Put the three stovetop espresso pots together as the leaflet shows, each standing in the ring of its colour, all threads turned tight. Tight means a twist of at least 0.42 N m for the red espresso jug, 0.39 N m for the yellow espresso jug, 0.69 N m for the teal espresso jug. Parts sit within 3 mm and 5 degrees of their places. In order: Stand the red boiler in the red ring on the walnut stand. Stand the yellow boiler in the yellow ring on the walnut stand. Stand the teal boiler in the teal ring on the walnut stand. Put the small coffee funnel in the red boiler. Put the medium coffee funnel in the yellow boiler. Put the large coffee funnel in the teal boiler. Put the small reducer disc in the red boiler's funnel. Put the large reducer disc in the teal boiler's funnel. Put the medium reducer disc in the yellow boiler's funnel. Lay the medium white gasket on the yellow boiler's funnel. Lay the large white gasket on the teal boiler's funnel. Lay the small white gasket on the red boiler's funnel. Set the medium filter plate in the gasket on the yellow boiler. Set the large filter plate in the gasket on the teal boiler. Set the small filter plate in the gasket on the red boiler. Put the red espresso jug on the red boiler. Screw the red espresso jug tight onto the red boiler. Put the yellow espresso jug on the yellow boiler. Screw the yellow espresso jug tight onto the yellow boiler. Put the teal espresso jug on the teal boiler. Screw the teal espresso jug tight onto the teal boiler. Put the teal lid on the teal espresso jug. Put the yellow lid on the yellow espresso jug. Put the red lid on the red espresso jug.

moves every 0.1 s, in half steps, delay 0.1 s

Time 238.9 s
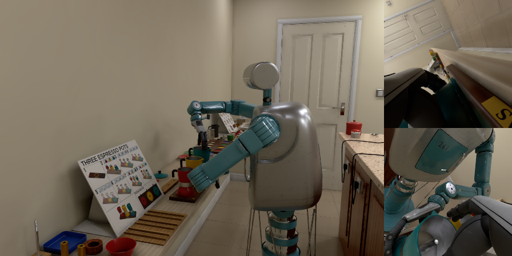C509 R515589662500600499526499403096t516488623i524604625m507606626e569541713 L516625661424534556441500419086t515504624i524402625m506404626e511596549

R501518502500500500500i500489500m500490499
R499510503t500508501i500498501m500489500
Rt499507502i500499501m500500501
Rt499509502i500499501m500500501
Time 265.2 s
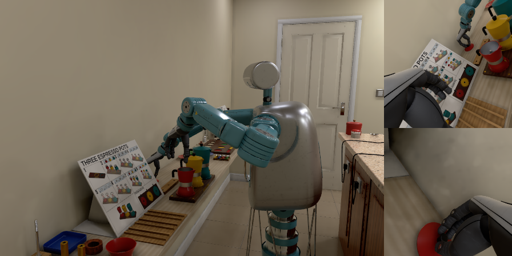C509 R448628652500600500400500505011t515532625i525556626m506560626e535553677 L488571531500600500567500425070t515496624i524410626m506411625e546545459

Rt500501500i499499500m500499500
Rt501505499i499497499m500499499
Ri500497499
Rt501506499i500496499m500498499
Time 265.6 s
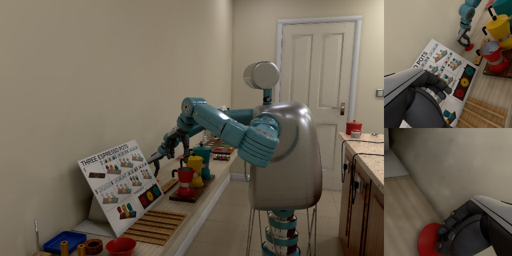C509 R448628652500600500400500505009t515533625i524555626m506559626e535553677 L488571531500600500567500425070t515496624i524410626m506411625e546545459

R500496500
R500482500
R500462500
R502432499e505452513
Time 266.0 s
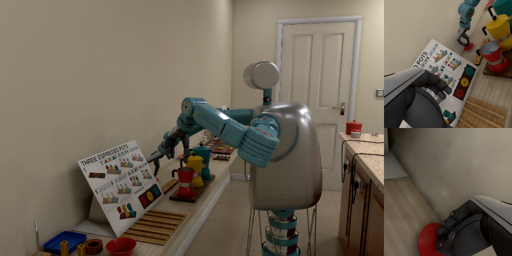C509 R448625652500600500400500505008t515533625i524555626m506559625e536552677 L488571531500600500567500425070t515496624i524410626m506411625e546545459

R505406496e508436516
R517396481e513430517
R531400463500498500500t500506498m500497499e514432516
R549420442e517436513
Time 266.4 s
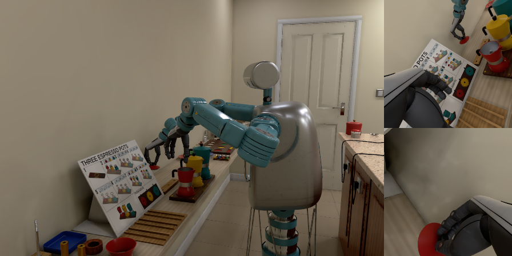C509 R450606649499600500400499505008t515533625i524555626m506559625e537540681 L488571531500600500567500425070t515496624i524410626m506411625e546545459

R564446425499496498500e512448504
R573466416501496497500e512454498
R577476412502496499500e503462486
R578480410500496500500e499466481
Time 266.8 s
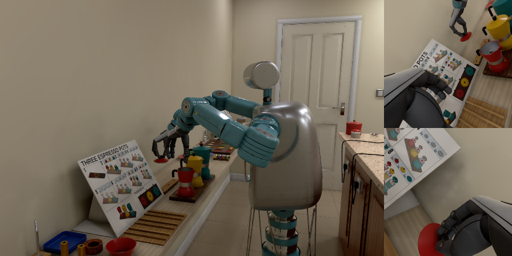C509 R464594633499600500400499502008t514534624i524555626m506559626e540528682 L488571531500600500567500426070t515496624i524410626m506411625e546545459

R576482410499496498500e497472474 L500500500
R576482410499496498500e494472466
R576482410499494498500e493470458
R573484414e492474454
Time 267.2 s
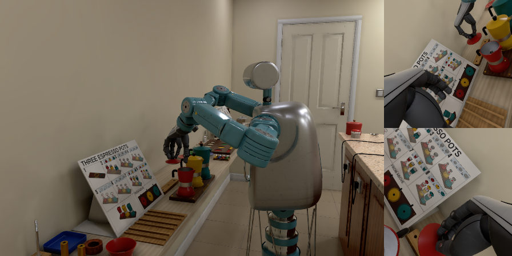C509 R481590613499600500400499499008t514534624i524555626m506559626e540521677 L488571531500600500567500425070t515496624i524410626m506411625e546545459

R565492423499496498500e492480454
R549500442
R532508465
R515508484t501505499
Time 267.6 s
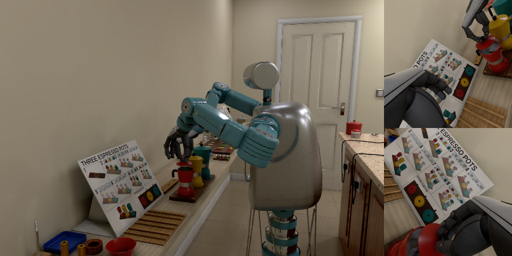C509 R493589598499600500400499497008t514534624i524555626m506559626e538517667 L488571531500600500567500425070t515496624i524410626m506411625e546545459

R504504494t501504499
hold
Rm500498499
R500502500t501505499
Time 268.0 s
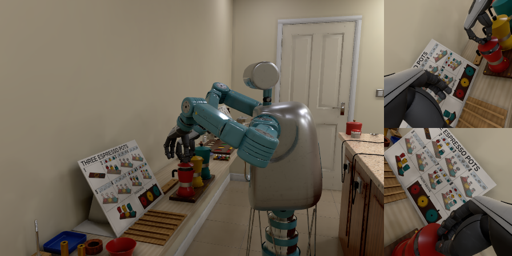C509 R494590597500600500400500497008t515533624i524555626m506558626e537517665 L488571531500600500567500425070t515496624i524410626m506411625e546545459

R500510500499498503500
R499520498497498503500
R499524498
R500520500t501504499i499498499
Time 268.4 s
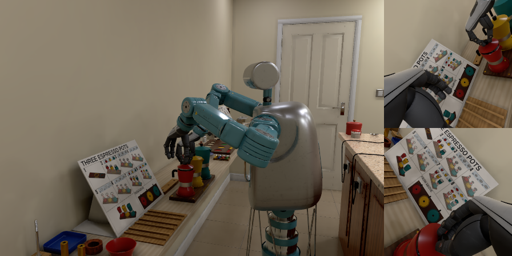C509 R494593597498600498400498496008t515533625i524555626m506559625e537519666 L488571531500600500567500425070t515496624i524410626m506411625e546545459

R500512500t500501500i500499500m500499500
R500506500t500499500i500501500m500501500
Rt500499500i500501500m500502500
Rt500498500i500502500m500502500
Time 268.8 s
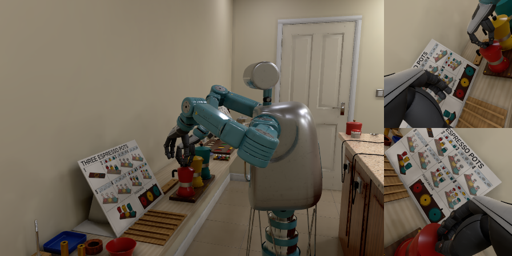C509 R494595597498600498400498496010t515532625i524555626m506559626e536521666 L488571531500600500567500425070t515496624i524410626m506411625e546545459

Rt500497500i500503500m500503500
Rt500494500i500507500m500506500
Rt500496500i500509500
hold
Rt501500500
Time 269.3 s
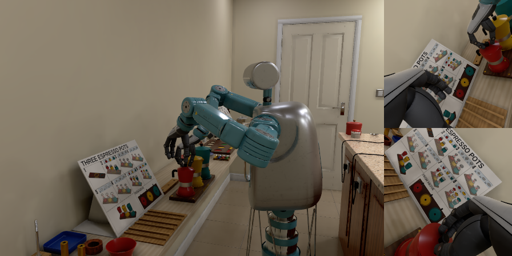C509 R494595597498600498400498496021t514528625i524562626m506565626e536521665 L488571531500600500567500425070t515496624i524410626m506411625e546545459

R500496500
R501480502t501494500i499506500m500506500
R504464511t500489500i499512500m500511500
R521458546500498500500t500484500i500516500m500516500e530468547
